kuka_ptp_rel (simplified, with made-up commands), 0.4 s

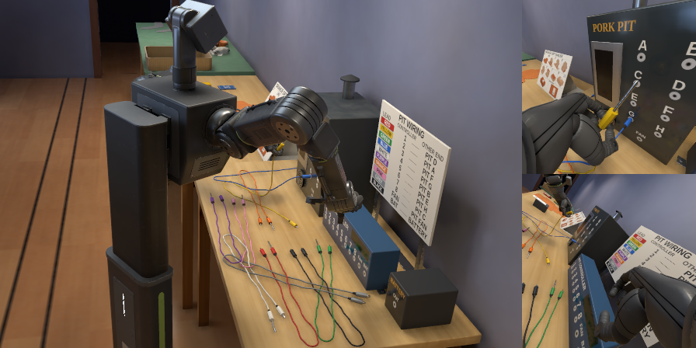R joints 29 127 -82 132 -126 -24 -157, 300 -402 246, 31 14 -94, 85 40 34, 13, tips 14 22 91, 14 58 91, 6 37 62, -9 34 56, -18 33 50. L joints 82 43 -109 120 16 -64 146, 528 69 209, 31 -56 -77, -88 -48 -1, 0, tips 14 -34 90, 17 -42 91, 6 -37 57, -9 -35 51, -18 -34 45. Torso joints 835. Base. Camera -835 -1218 994, 64 65 -42, 73 -68 5

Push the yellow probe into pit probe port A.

R: PTP_REL {A1 -0.08, A2 -0.08, A3 0.09, A4 -0.10, A5 -0.03, A6 0.00, A7 0.10}
R: GRIP(13.3)
L: PTP_REL {A1 -0.27, A2 -2.42, A3 -1.03, A4 -2.49, A5 0.95, A6 0.49, A7 -2.73}
